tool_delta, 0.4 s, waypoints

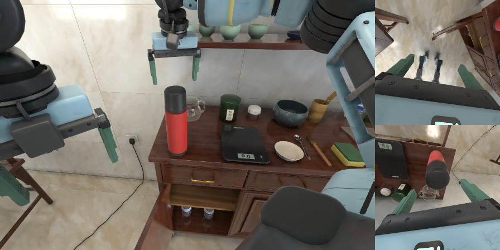R -38 183 488, -4 99 17, -97 0 -25, 110. L -175 207 161, 0 100 0, 79 0 61, 110. Camera 897, 0 59 81, 100 0 0

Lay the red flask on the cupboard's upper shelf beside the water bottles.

R517502571500500500500 L500500500
